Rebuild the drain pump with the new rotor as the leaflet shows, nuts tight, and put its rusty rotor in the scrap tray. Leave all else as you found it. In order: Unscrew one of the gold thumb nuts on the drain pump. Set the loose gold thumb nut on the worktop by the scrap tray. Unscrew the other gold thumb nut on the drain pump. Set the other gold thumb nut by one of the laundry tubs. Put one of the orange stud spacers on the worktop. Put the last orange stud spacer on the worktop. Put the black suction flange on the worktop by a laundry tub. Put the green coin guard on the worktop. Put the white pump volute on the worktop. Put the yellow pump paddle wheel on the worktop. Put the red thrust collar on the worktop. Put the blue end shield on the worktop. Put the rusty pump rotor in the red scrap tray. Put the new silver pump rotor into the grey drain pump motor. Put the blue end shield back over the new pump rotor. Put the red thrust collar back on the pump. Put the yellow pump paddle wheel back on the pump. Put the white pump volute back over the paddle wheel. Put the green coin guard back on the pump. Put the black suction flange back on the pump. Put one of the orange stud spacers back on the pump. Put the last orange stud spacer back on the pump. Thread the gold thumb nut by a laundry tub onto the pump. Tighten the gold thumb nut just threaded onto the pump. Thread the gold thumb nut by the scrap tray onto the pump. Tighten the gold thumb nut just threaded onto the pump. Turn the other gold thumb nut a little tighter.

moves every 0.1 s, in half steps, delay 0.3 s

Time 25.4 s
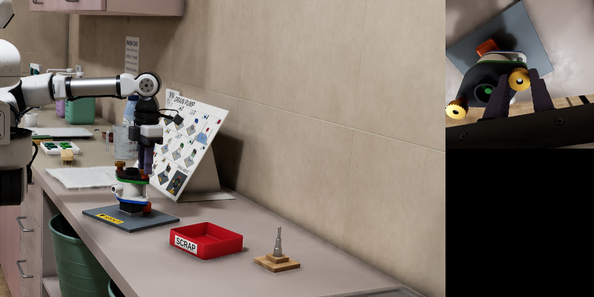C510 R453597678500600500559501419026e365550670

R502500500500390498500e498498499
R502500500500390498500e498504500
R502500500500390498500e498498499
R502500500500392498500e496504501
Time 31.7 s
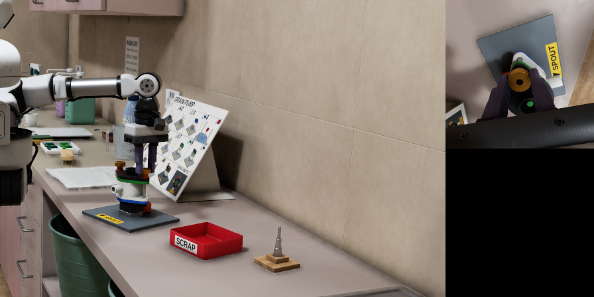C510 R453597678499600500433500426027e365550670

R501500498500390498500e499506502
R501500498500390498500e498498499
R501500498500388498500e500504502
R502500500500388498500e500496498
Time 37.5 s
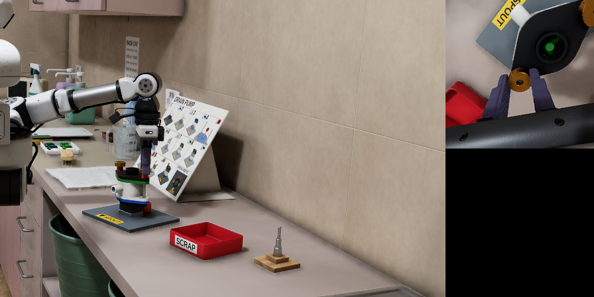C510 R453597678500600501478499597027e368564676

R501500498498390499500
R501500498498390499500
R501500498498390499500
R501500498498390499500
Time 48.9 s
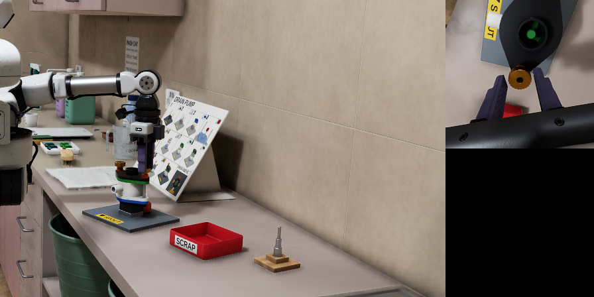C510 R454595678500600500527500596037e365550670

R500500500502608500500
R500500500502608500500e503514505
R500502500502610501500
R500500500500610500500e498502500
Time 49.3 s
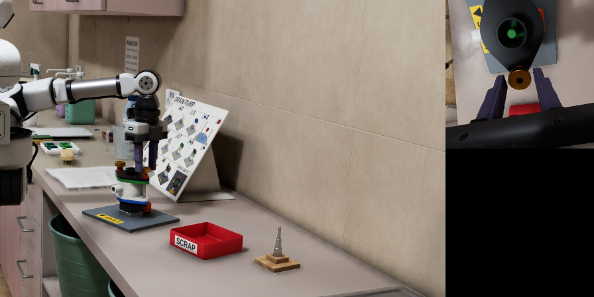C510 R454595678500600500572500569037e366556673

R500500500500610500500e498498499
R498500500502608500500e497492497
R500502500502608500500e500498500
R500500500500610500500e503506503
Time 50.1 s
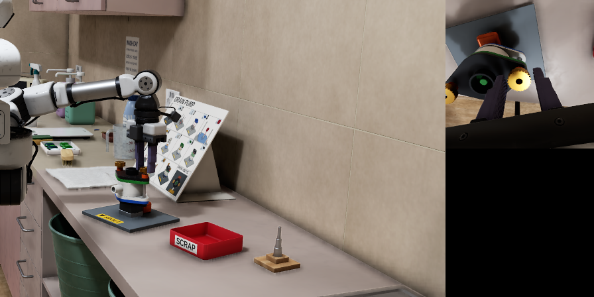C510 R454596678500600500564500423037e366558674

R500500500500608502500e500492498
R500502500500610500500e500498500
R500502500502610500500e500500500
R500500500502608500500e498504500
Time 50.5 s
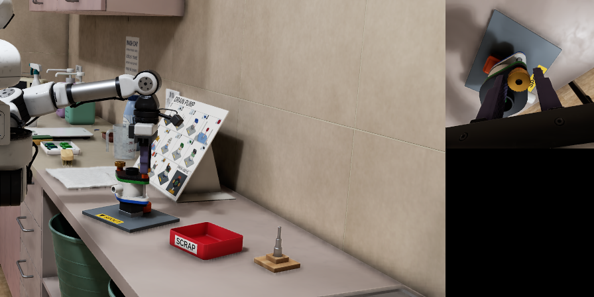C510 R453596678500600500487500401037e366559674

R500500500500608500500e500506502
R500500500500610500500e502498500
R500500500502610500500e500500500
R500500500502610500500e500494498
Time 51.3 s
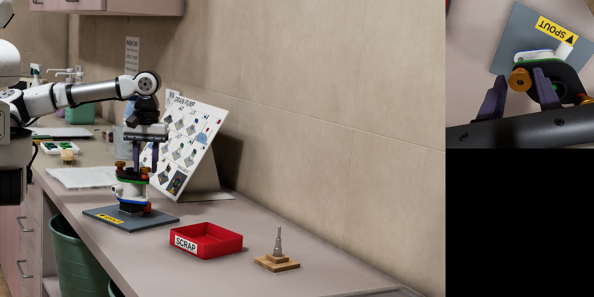C510 R454596678501600500402501520037e366558674

R500500500502604500463
R500502500500570500500
R500500500500534500500
R500500500500512500500
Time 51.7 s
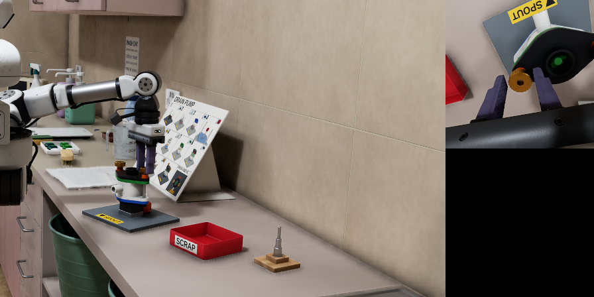C510 R453596678500600500448500585037e367560675

hold
hold
hold
hold
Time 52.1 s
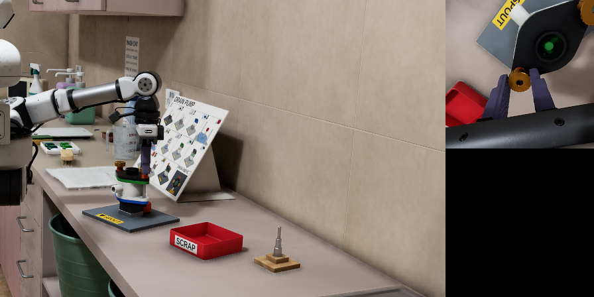C510 R453596678500600500480500598027e368564676

R500500498500454500500
R500500498500408500500
R500500498498390500500e492458485
R501500498498390500500
R501500498498390500500
R500498498498390500500
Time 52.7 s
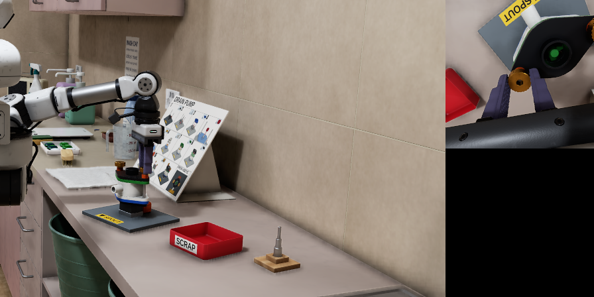C510 R453596678500600500449500586027e367561675

R500498498498390499500
R501498498498390499500e498484492
R501498498498390499500e500496498
R501498498500390498500e499506502
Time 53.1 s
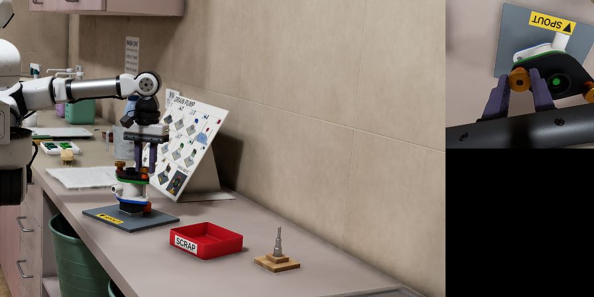C510 R453596678500600500402500521027e365552671

R501498498500388498500e498502500
R501498498500390498500e498504500
R501498498500390498500e498498499
R501498498500398498500e499504502
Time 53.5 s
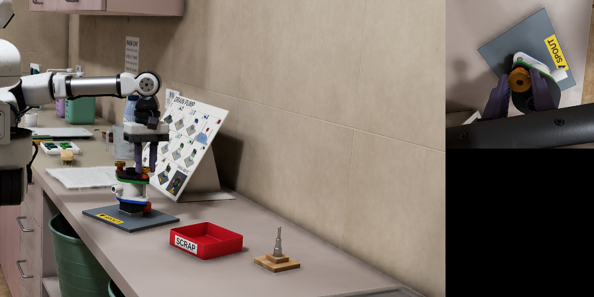C510 R453596678499600500419500442027e365550670

R501496498500436498500
R501494498500476498500
R501492498
hold
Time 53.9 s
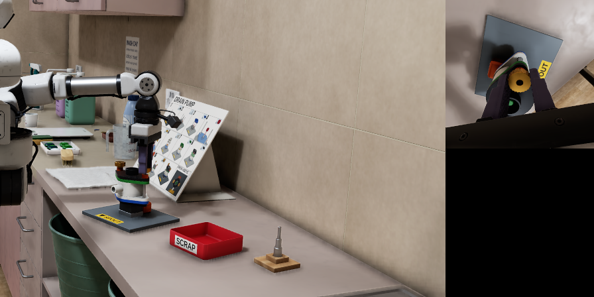C510 R453596678499600500486500401027e365550670

hold
R501492498500460498500e500496498
R501492498500420498500e500502500
R501492498500404498500e500500500
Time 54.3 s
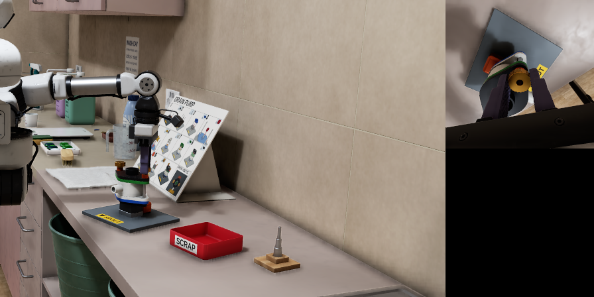C510 R453596678499600500497500400027e365550670

R501492498500402498500e500506502
R501492498500402498500e499494496
R501492498500402498500e500500500
R501492498500402498500e500494498
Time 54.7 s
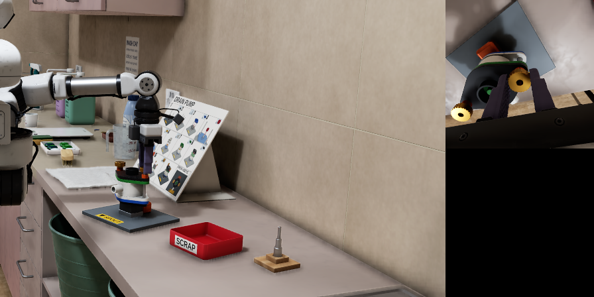C510 R453596678499600500551500414027e365550670

R501492498500402498500e501506504
R501492498500402498500
R501492498500402498500e500498498
R501492498500402498500e500502500
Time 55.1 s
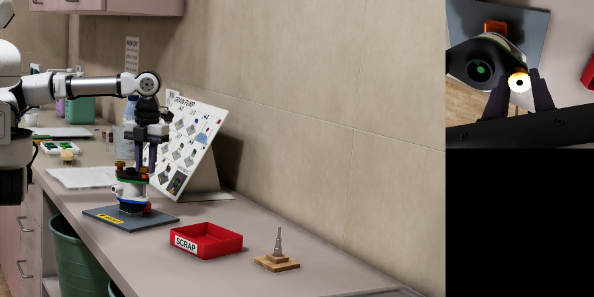C510 R453596678499600500596501471027e365549670

R501492498500402498500e499506502
R501492498500402498500e498502500
R501492498500402498500e496486493
R501492498500402498500e496486493
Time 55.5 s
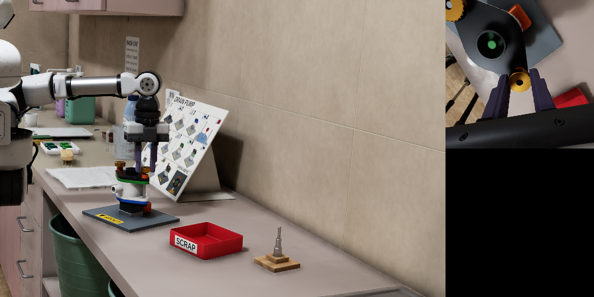C510 R453596678499600500590501543027e365550670

R501492498500408498500e498496499
R501492498500442498500e498498499
Re498498499
hold
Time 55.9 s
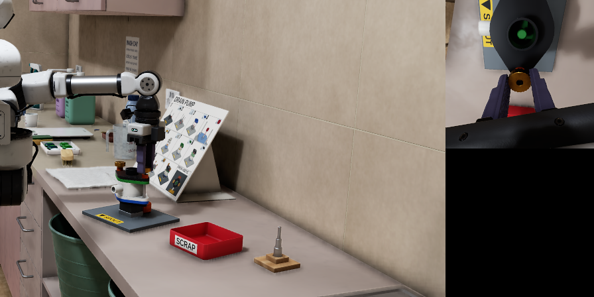C510 R453596678499600500539500592027e365548670

hold
R501492498500500498510
R501492498500500498509
hold
hold
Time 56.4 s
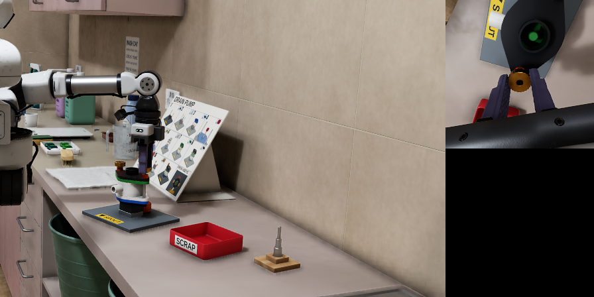C510 R453596678499600500522500598027e365548669

R500494500
hold
hold
hold
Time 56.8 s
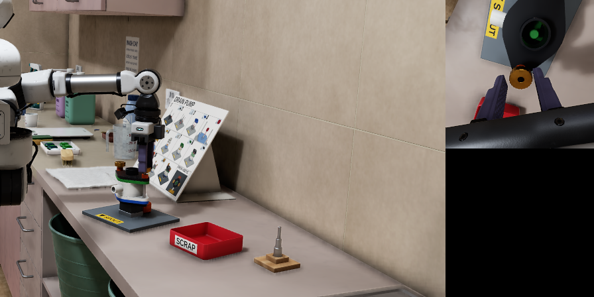C510 R454595677500600500522500598036e365548669

hold
R500500500502546500500
R500502500502592500500
R500502500500610500500
R500502500500610502500e509546520
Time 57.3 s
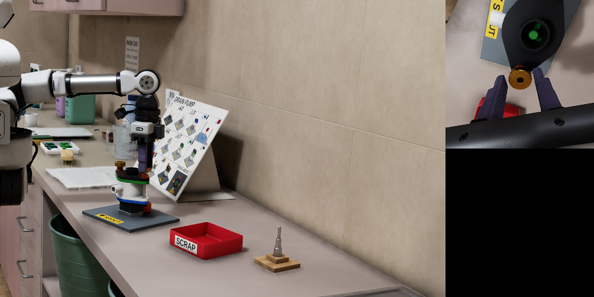C510 R454595678500600500522500598036e365548669

R500502500502610500500
R500502500500608500500e501512504
R500500500500608500500
R500500498502610500500e497492497
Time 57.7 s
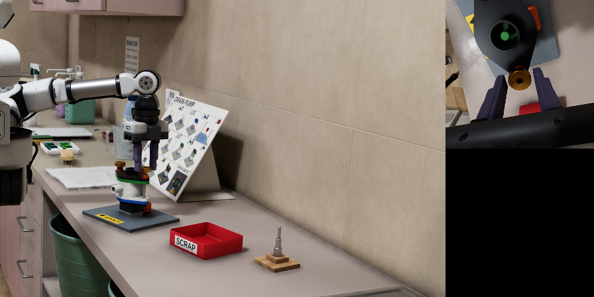C510 R453595678500600500583500556036e366556673

R500502500502610500500
R500502500502610500500e500498500
R502502500500610500500e500498500
R500500500500602502464e500494498
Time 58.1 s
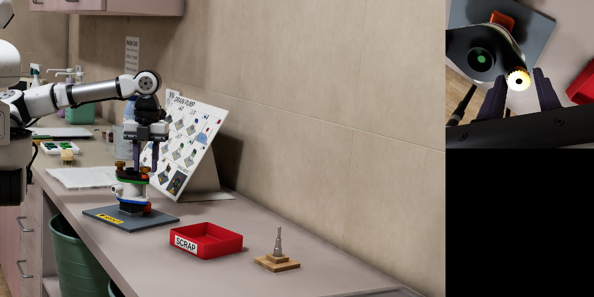C510 R454596678500600500598500478036e366558674

R500500500500570500500
R500500500500534500500
R500500500500512500500
R500500500
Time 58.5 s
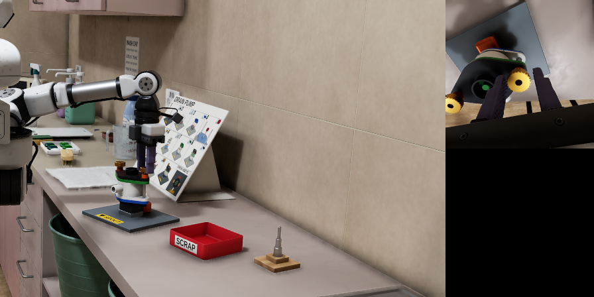C510 R454596678500600500552500414036e366558674

hold
hold
hold
hold
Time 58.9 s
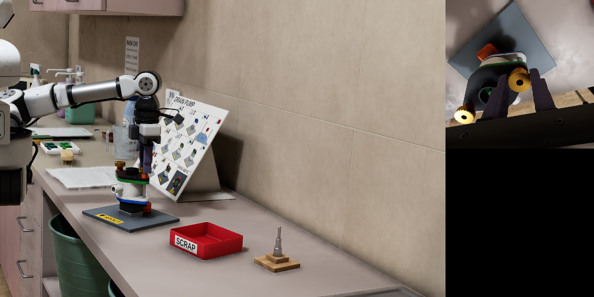C510 R453596678500600500538500407028e367559674

R500500498500458500500
R501500498500414500500
R501500498500396500500
R501500498500396498500
R500500498500396498500
R500500498498394499500e499488494
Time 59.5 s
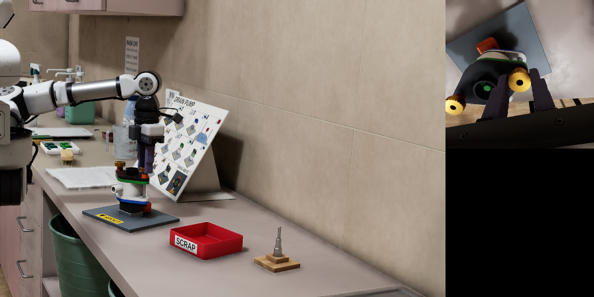C510 R453596678500600500564500423028e366556673

R500500500498394500500e500500500
R502500500498396500500e503506503
R501500498500396500500e500500500
R500498498500404500500e501506504
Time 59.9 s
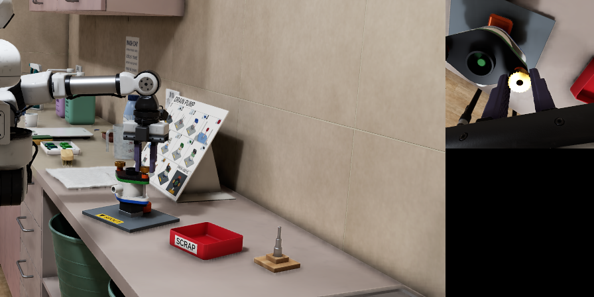C510 R453596678500600500600500491028e365550670

R500496498500440500500
R502494500498478500500
hold
R500498500500500498500
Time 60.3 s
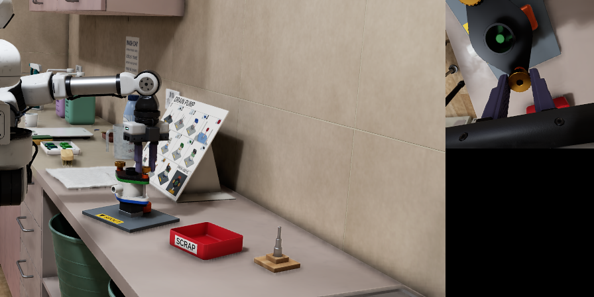C510 R453596678500600500579500562028e365550670

hold
hold
R500492500
R501482498
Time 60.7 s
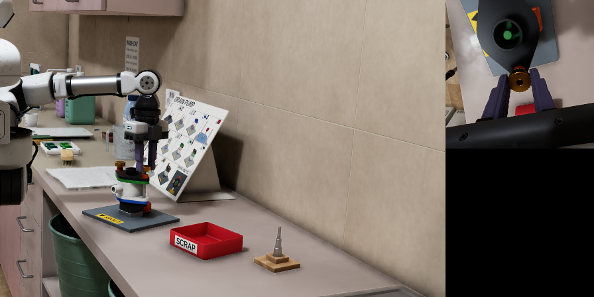C510 R454595678500600500572500569028e365550670

R503474495500504500500
R504474491500510502500
R510490481500520502500
R516510473500528500500
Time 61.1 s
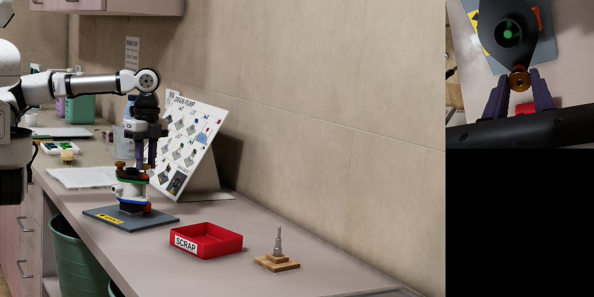C510 R454593678500600500572500569028e365549670

R519518468500534500500
R518518467500536500500e517520512
R518518465500536500500e518524514
R518520467500534498500
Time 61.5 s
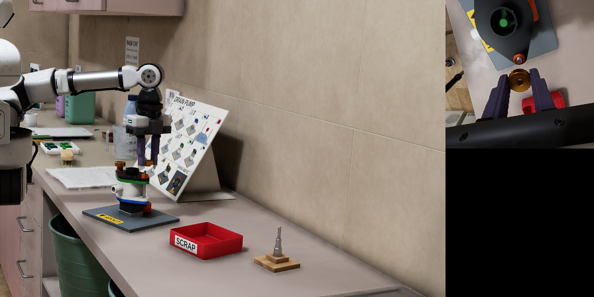C510 R456591674500600500581500558028e368549671

R519518468500534500500
R519518468500534500500
R518518467500536500500
R516522467500536500500
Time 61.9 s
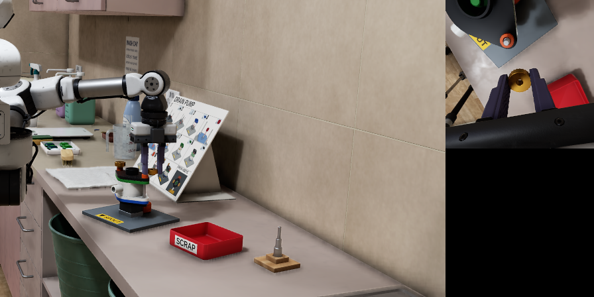C510 R460595667500600500594500535028e372553673

R516530467500534500500
R518540467500534500500
R516562473500530500500
R512584481500522500500
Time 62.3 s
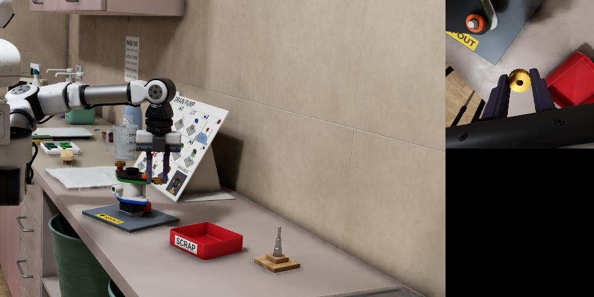C510 R464600659500600500600500509028e377556675

R505592488500512498500
R503588495
R500568500500500500500e502540508
R500548500
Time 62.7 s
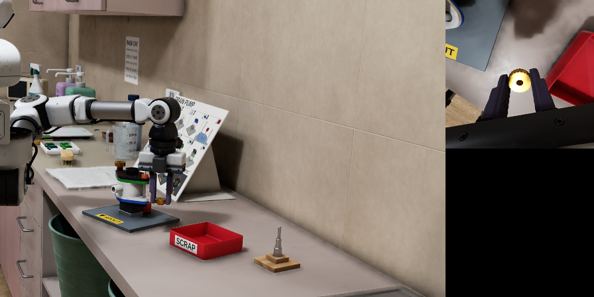C510 R467613654500600500599500487028e381563678

R500532500
R500522500
R500512500
hold
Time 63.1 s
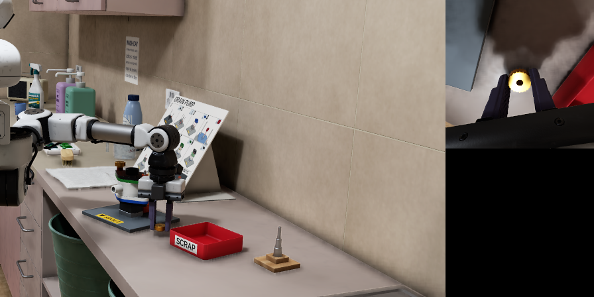C510 R467629653500600500599500485028e382571679

hold
R500504502500500500515
R500502502
hold
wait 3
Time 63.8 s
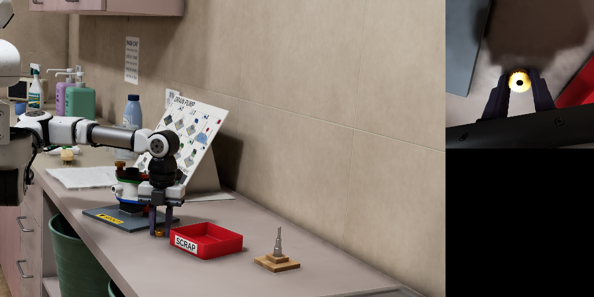C510 R467631653500600500599500485028e382572680

hold
hold
hold
R500482500
R500462500
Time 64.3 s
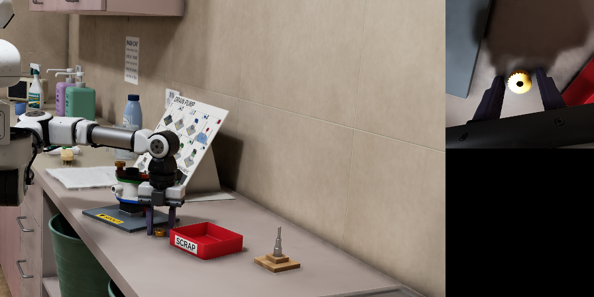C510 R467631653500600500599500485043e382572680

R500438500
R498418500
R497404503500502500500
R492402508500506500500
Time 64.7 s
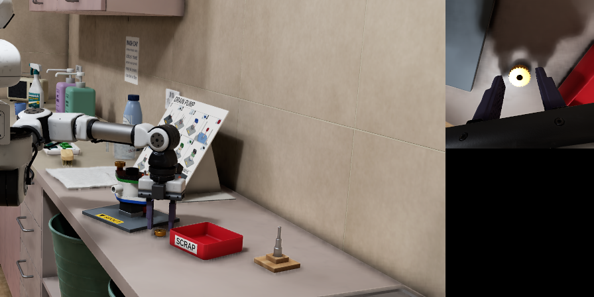C510 R467626653500600500599500485043e381570679

R480412526500516500500
R468426543500526500495
R458448554500532500500
R457468558500534502500e454488489
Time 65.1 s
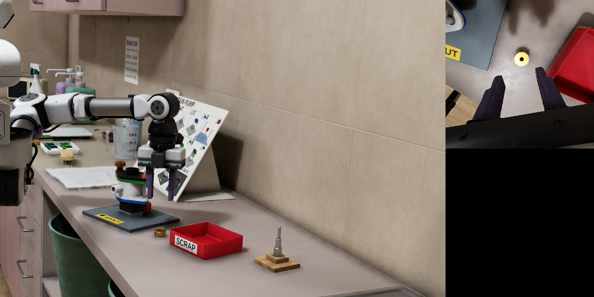C510 R466605655500600500598500482043e380561677

R455478559500534502500e453488487
R455480559500534500500e456500490
R455480559500536500500e455492486
R455480559502536500500e461486483
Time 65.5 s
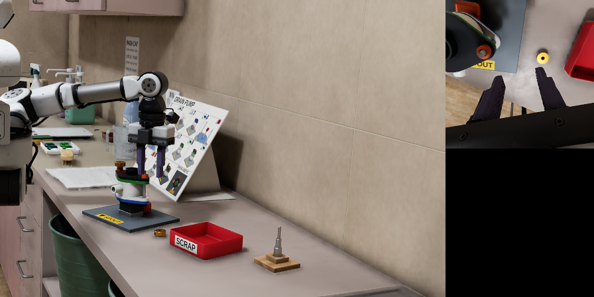C510 R457595666500600500591500459040e372558675

R457480558502536500500e466498488
R455480561500534500500e470494487
R455480561500534502500e471484484
R456482556502534501500e474492488
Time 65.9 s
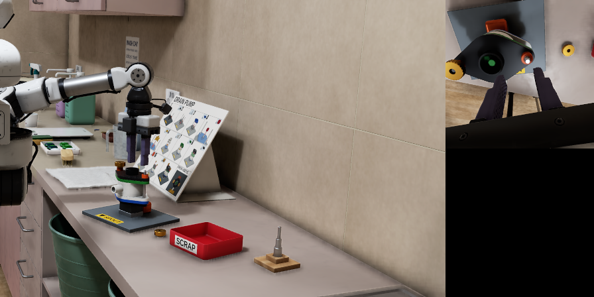C510 R447590679500600500577500436038e362556672

R461498551502532500500e478510495
R468516543500526500500e478506493
R480526528500516502500e483492490
R492526510e488496493
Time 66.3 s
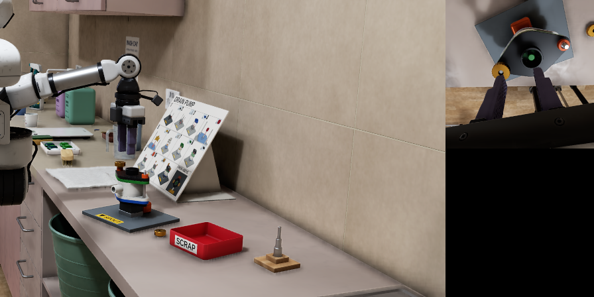C510 R438586692500600500558500419038e356555669

R498518500e495500497
hold
hold
hold
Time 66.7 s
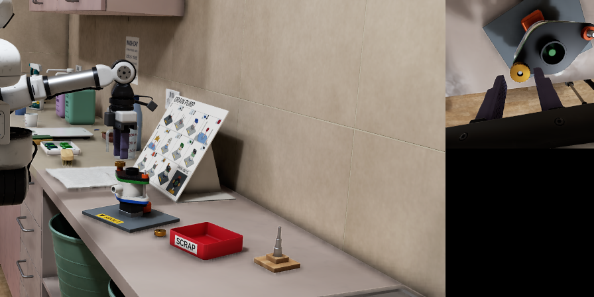C510 R434592696500600500550500413038e352555668

R500512500
R500522500
R500524500
R502520500500500498462
R500514500
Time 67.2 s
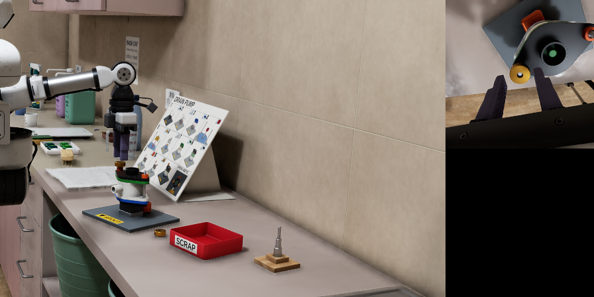C510 R434593696500600500550500413038e352556668

hold
R500502500
hold
hold
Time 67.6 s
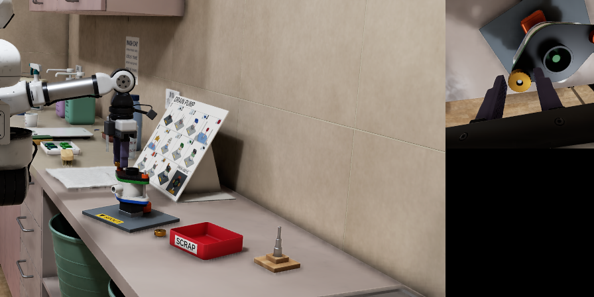C510 R434597696500600500550500413038e351558668

hold
hold
R500500500500478500500
R500500500500456500500
R500500500500446500500
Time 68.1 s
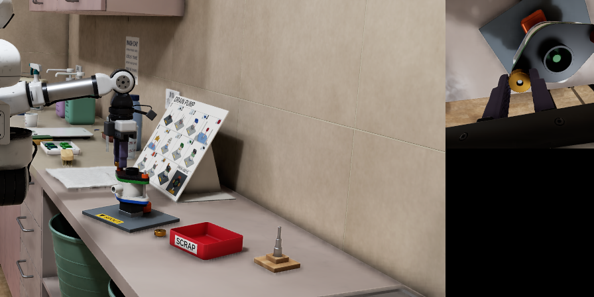C510 R434597696500600500550500413026e351558668

R500500500500444500500
R500500500500428500500
R500500500498410500500
R500500500498402500500e502478491
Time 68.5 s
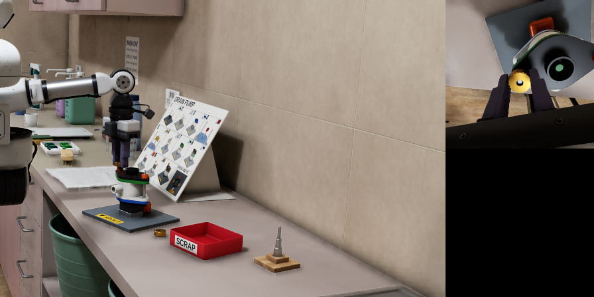C510 R434597696500600500574500433026e351556667

R502500500500402500500e500498500
R502500500500402500500
R502500500500402498500e500504502
R502500500500400498500e500504500
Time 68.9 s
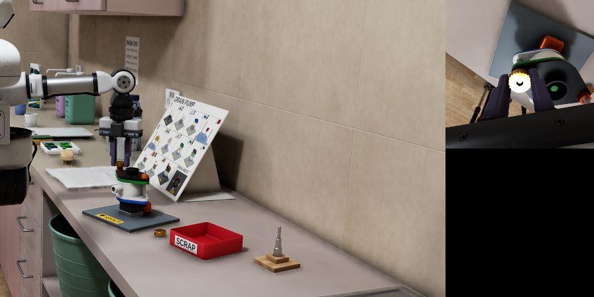C510 R434597696500600500600500493026e351551665

R502500500500400498500e500506502
R502500500500400498500e500504502
R502500500500402498500e498498499
R502500500500402498500e499504502
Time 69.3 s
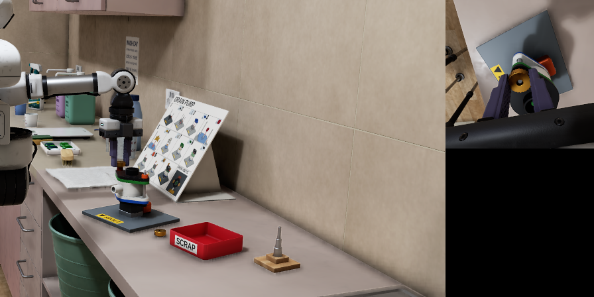C510 R434597696500600500578500563026e351551665

R502500500500408498510
R502500500500442498500
R502500501500478498500
hold
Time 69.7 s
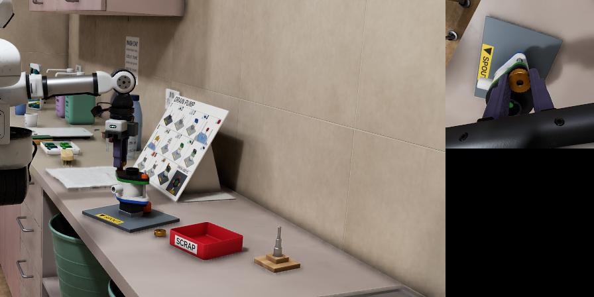C510 R434597696499600500516500599026e351551665

R500500500
hold
hold
hold
